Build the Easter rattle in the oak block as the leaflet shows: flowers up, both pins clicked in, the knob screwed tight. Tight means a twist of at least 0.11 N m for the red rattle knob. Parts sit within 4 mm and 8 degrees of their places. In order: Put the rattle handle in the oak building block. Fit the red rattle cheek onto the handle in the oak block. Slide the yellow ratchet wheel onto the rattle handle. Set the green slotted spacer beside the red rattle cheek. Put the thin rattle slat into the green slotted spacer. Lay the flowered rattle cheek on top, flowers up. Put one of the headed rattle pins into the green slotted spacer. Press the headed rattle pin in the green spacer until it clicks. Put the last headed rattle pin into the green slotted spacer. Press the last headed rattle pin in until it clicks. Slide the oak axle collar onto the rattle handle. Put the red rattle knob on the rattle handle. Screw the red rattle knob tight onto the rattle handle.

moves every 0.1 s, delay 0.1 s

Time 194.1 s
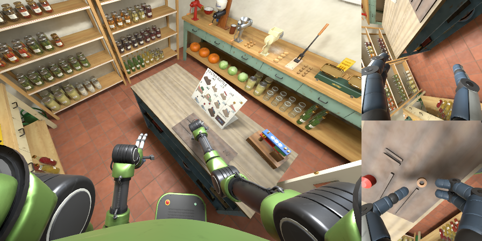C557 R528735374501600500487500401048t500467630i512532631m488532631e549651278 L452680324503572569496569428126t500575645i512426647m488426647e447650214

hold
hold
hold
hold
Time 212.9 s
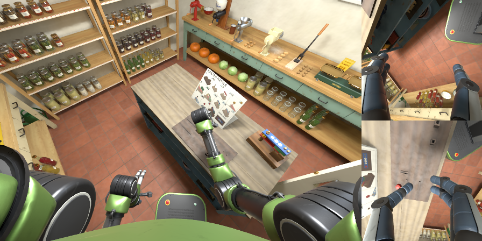C557 R534693363501600500445501416035t500473645i512526647m488525647e552655268 L451698279501591541495541409126t500575645i512426647m488426647e440631187

R416495499500487501500
R416494499500487501500
R417494499500488501500
R417494499500488501500
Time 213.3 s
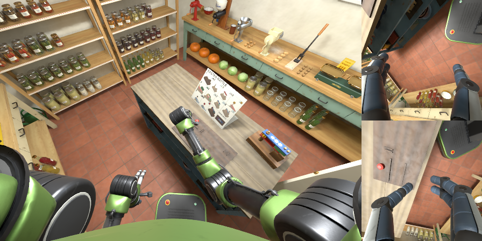C557 R506691363501600500458501409035t500473645i512526647m488526647e543652273 L451698279501591541495541409126t500575645i512426647m488426647e440631187

R417494499500488501500
R417494499500487501500
R417494499500488501500
R417494499500488501500
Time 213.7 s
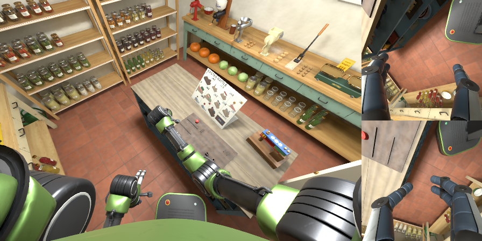C557 R479690363501600500471500404035t500473645i512526647m488526647e531646280 L451698279501591541495541409126t500575645i512426647m488426647e440631187

R419494499500488501500
R424494499500489501500
R438494498500491501500
R458495499500493502500
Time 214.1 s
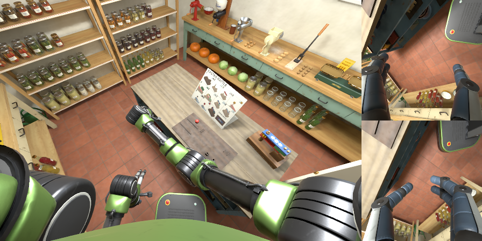C557 R453688363501600500484500401035t500473645i512526647m488526647e515635287 L452698279501591541495541409126t500575645i512426647m488426647e440631187

R478497499
R491498499
hold
hold
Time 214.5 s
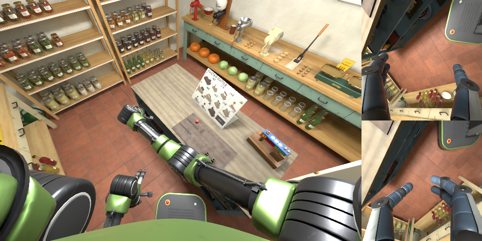C557 R444688363500600499488499401035t500473645i512526647m488526647e508629289 L452698279502591541495541409126t500575645i512426647m488426647e440631187

R501499499
hold
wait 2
R502499499
R503500499 L503499499
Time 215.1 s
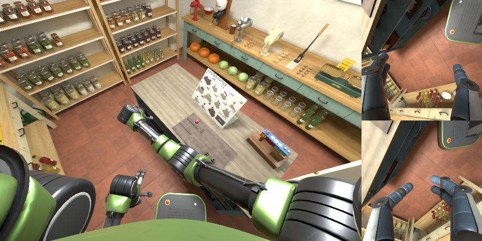C557 R444688363500600500488500401035t500473645i512526647m488526647e508629289 L452698279502591541495541409126t500575645i512426647m488426647e440631187

R503500499
hold
hold
hold
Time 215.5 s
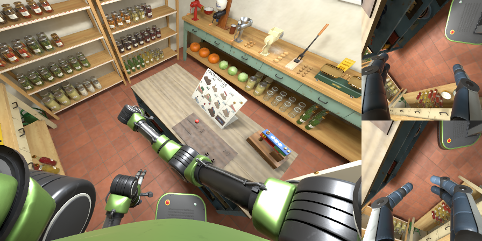C557 R444688363500600500488500401035t500473645i512526647m488526647e508629289 L452698279502591541495541409126t500575645i512426647m488426647e439631187

B501501498
B503503491
B505506480
B509510467
B512514456
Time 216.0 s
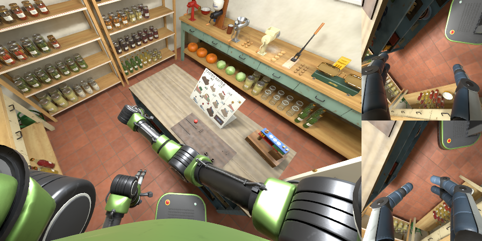C557 R444688363500600500488500401035t500473645i512526647m488526647e508629290 L452698279502591541495541409126t500575645i512426647m488426647e439631188

B515517447
B518519439
B520521432
B522523426
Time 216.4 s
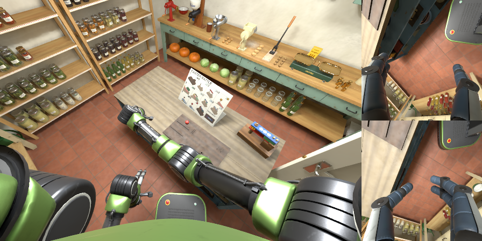C557 R444688363500600500488500401035t500473645i512526647m488526647e508629290 L452698279502591541495541409126t500575645i512426647m488426647e439631187

B523524422
B524524420
B523524419
B523524421
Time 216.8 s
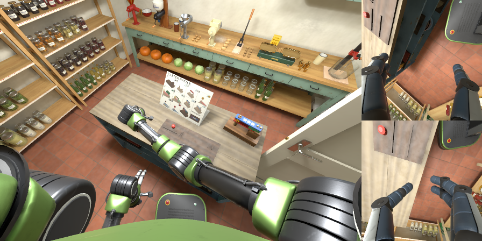C557 R445688363500600500488500401035t500473645i512526647m488526647e509629290 L452698279502591541495541409126t500575645i512426647m488426647e439631187

R502499499 B522523424
B521521430
B519520436
B516517445
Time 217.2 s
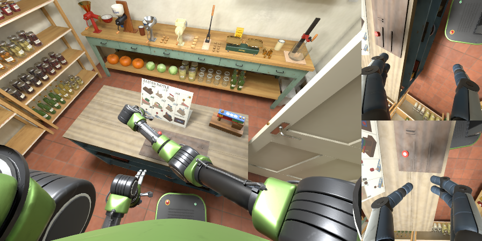C557 R445688363500600499488499401035t500473645i512526647m488526647e509629289 L452698279502591541495541409126t500575645i512426647m488426647e439631187

B513514454
B510511464
B507508475
B503504487
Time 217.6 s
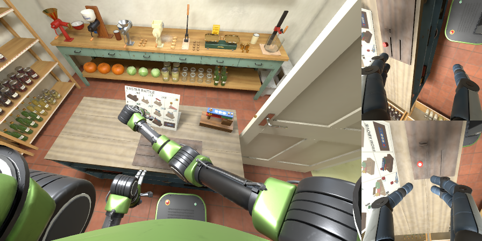C557 R445688362500600499488499401035t500473645i512526647m488526647e509630288 L452698278502591541495541409126t500575645i512426647m488426647e439631186

hold
hold
hold
hold
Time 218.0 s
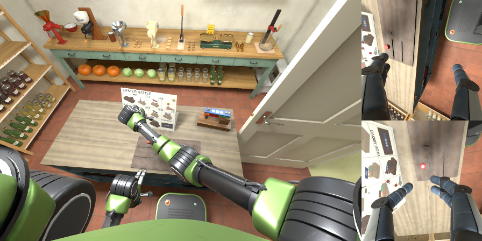C557 R445688363500600500488500401035t500473645i512526647m488526647e509630289 L452698278502591541495541409126t500575645i512426647m488426647e438631187

hold
hold
R501503499e500504500 L501503499e501503500
R501508498e500509500 L501509498e500509500
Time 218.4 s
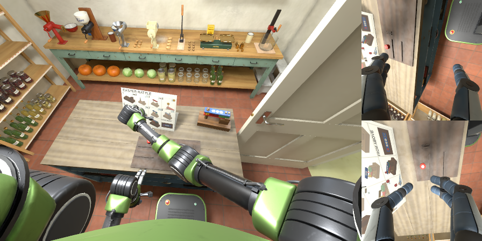C557 R444688363500600500488500401035t500473645i512526647m488526647e508629289 L452698279502591541495541409126t500575645i512426647m488426647e439631187

R501516498e500517500 L502516498e500517500
R501523498e500523500 L501524499e501523500
R501530499e499526500 L501530499e501527500
R501533500e499527500 L501533500e501528500
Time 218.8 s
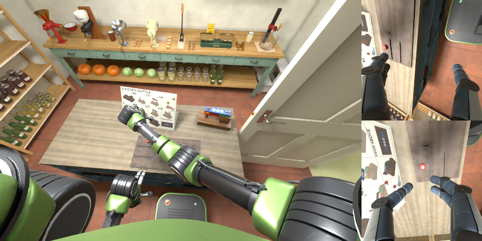C557 R444688363500600500488500401035t500473645i512526647m488526647e508629289 L452698279502591541495541409126t500575645i512426647m488426647e439631187

R501531500e499527500 L501531499e501528500
R501528499e500527500 L501529499e501528500
R501525499e500527500 L501526499e501527500
R501525498e500527500 L501526499e501527500
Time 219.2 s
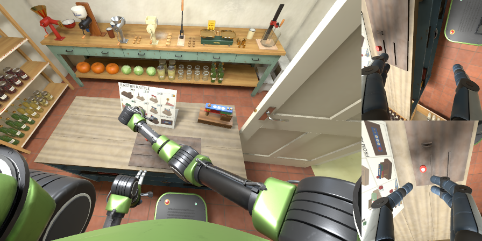C557 R445690363500600500488500401035t500473645i512526647m488526647e508629289 L452700279502591541495541409126t500575645i512426647m488426647e439631187

R501526499e500527500 L501526499e501527500
R501527499e500527500 L501527499e501527500
R501527499e500527500 L501527499e501527500
R501526499e500527500 L501526499e501527500
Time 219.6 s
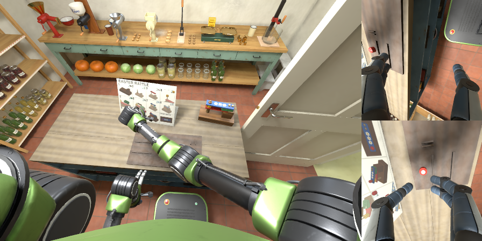C557 R444690363500600500488500401035t500473645i512526647m488526647e508629289 L452700279501591541495541409126t500575645i512426647m488426647e439631187

R501526499e500527500 L501526499e501527500
R501525499e499527500 L501526499e501527500
R501525499e499527500 L501526499e500527500
R501525499e499527500 L501525499e500527500
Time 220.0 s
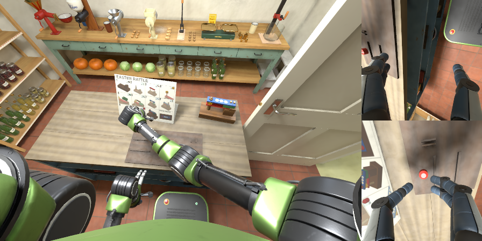C557 R445690363500600500488500401035t500473645i512526647m488526647e508629289 L452700279502591541495541409126t500575645i512426647m488426647e439631187

R501523499e500527500 L501523499e500527499
R501518499e500525500 L501518499e501524499
Re500516500 Le501516499
hold
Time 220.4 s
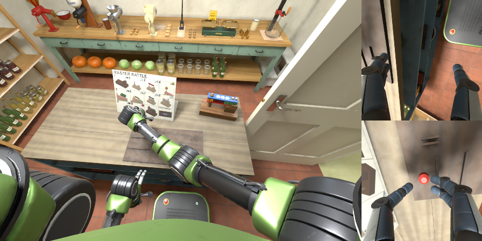C557 R445689363500600500488499401035t500473645i512526647m488526647e508629289 L452699279502591541495541409126t500575645i512426647m488426647e439631187

hold
R501500499
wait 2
R499500499 Lt500493500i500507500m500507500
R498500498 Lt500488500i500512500m500512500
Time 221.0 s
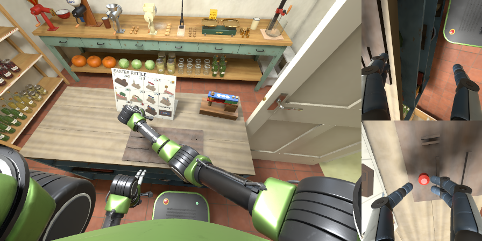C557 R444688363500600500488500401035t500473645i512526647m488526647e508629289 L452698279502591541495541409126t500575645i512426647m488426647e439631187

R496503497500499500500 Lt500488500i500511500m500511500
R495505496 Lt500489500i500511500m500511500
R495506497 Lt500489500i500511500m500511500
R497505498 Lt500489500i500511500m500511500
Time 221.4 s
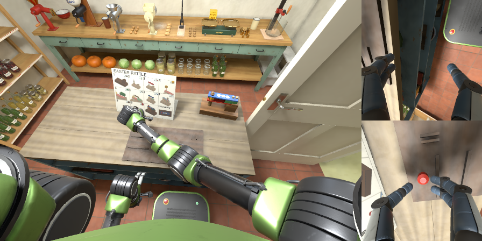C557 R443689362500600499489499401035t500473645i512526647m488526647e507629289 L452698279502591541495541409106t500562646i512439647m488439647e439631187

Lt500489500i500511500m500511500
Lt500489500i500511500m500511500
Lt500489500i500511500m500511500
Lt500489500i500511500m500511500
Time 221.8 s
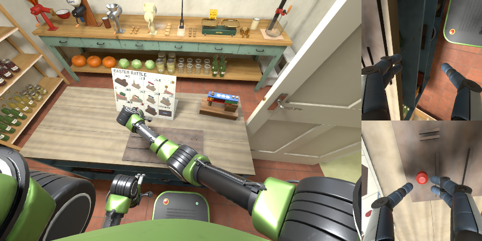C557 R442690362500600499489499401035t500473645i512526647m488526647e507628289 L452698279502591541495541409079t500548646i512453647m488453647e439631187

Lt500489500i500512500m500512500
Lt500493500i500507500m500507500
R501500499 Lt500493499i500506499m500506499
Lt500497500i500503500m500503500
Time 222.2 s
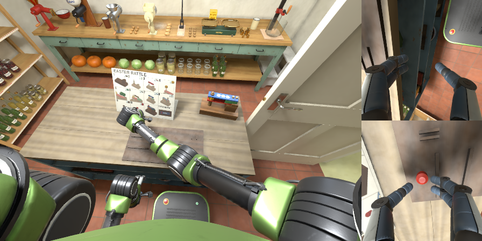C557 R442690362500600499489499401035t500473645i512526647m488526647e507628289 L452698279502591541495541409054t500536646i512465647m488465647e439631187

Lt500493498i500506499m500506499
Lt500484496i500512498m500512498
Lt500497500i500502500m500502500
Lt500504502
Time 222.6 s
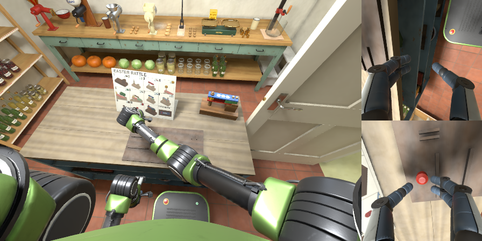C557 R442690362500600499489499401035t500473645i512526647m488526647e507628289 L452698279502591541495541409039t500527644i512472646m488472646e439631187

R501501499 Lt500508502
R502505499
R502511499
R502519499 Li500499500m500499500
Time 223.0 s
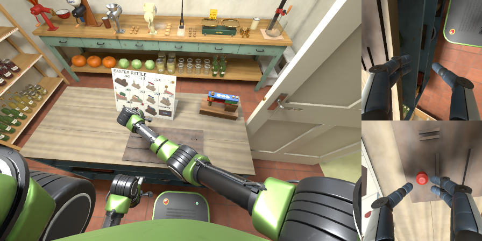C557 R442691362500600499489499401035t500473645i512526647m488526647e507628289 L452698279502591541495541409043t500531645i512471646m488471646e439631187

R502521500
R502519500
R501512500
R501506499
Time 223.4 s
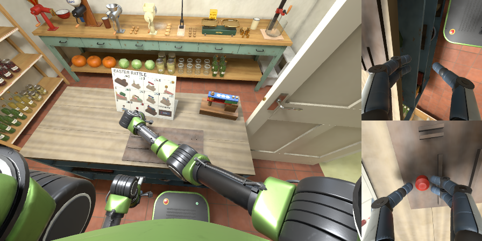C557 R443697362500600499489499401035t500473645i512526647m488526647e506627290 L452698279502591541495541409044t500531645i512470646m488470646e439631187

hold
hold
hold
Rt500504500i500495500m500496500
Rm500495500
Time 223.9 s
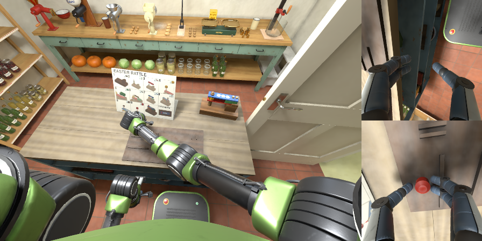C557 R443699362500600499489499401035t500473645i512526647m488526647e506627290 L452698279502591541495541409044t500531645i512470646m488470646e439631187

Rt500504500i500494500m500495500
Rt500504500i500494500m500495500
Rt500504500i500494500m500495500
Rt500504500i500494500m500495500
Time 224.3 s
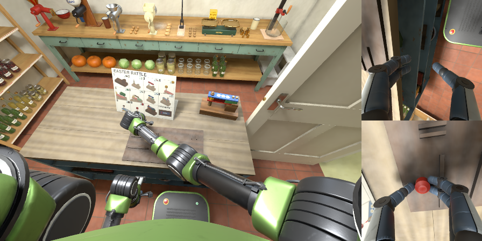C557 R443699362500600499489499401025t500478645i512520647m488521647e506627290 L452698279502591541495541409044t500531645i512470646m488470646e439631187

Rt500501500i500499500m500499500
Rt500504498i500496498m500497498
Rt500509497i500493497m500494498
Rt500511496i500492497m500492497
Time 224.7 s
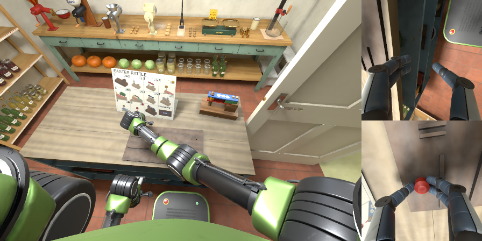C557 R443699362500600499489499401022t500479645i512517647m488519646e506627290 L452698279502591541495541409044t500531645i512470646m488470646e439631187

Ri500492497
Ri500491497
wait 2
R502496499
R505492501 L502499500
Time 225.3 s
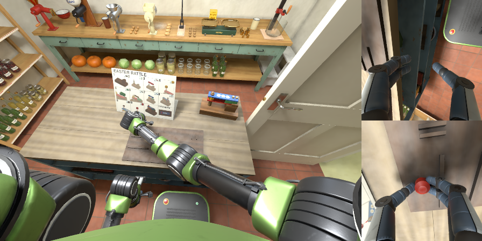C557 R443699362500600499489499401020t500481645i512517647m488518646e506627290 L452698279502591541495541409044t500531645i512470646m488470646e439631187

R515483506 L505498507502500498500
R529474512500501500500 L510494517506500496500
R545465519500503500500 L521488536512499492500
R558461524500504500500 L531480554517499488500
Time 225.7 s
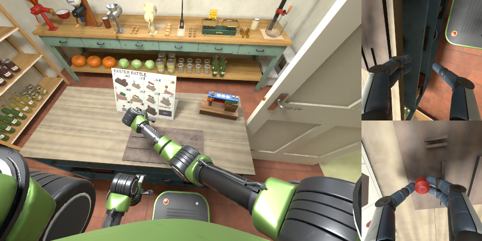C557 R448693365500600500489500401020t500481645i512517647m488518646e510630290 L454697282504590544496544411044t500531645i512470646m488470646e439632188

R566458528500505500500 L538473566520498485500
R569458530499505500500 L542468571522498482500
R570458530499505500500 L544464571522498481500
R571459530499504500500 L545461570521498480500
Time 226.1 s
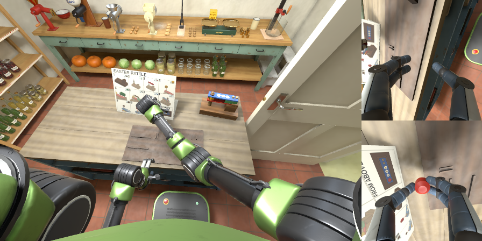C557 R469680374499600499483499401020t500481645i512517647m488518646e520636291 L466688304517576563507563422044t500531645i512470646m488470646e438639196

R572462530500504500500 L546458568520499479500
R574466531500505500500 L548456566519499478500
R576472531500505500500 L550456564518499477500
R577476532499505499500 L551456563516498475500
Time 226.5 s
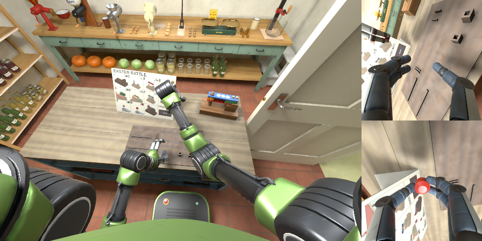C557 R492668384499600499478499402020t500481645i512517647m488518646e529638295 L481674327530555578525575438044t500531645i512470646m488470646e439647210

R578479533499505499500 L554459562513498473500
R578480533499505500500 L557463562510498471500
R578480533500505500500 L560471562505498469500
R578480533500505500500 L563480563500497467500
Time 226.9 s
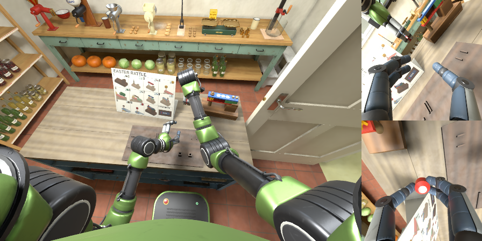C557 R517661395499600498473498404020t500481645i512517647m488518646e538636302 L499661348541532585549571450044t500531645i512470646m488470646e441654227

R578480533500505500500 L564495563494496466500
R576481532500505500500 L564510563488495466500
R567487528500505500500 L562526561482493468500
R554493522500504499500 L558537559477491470500
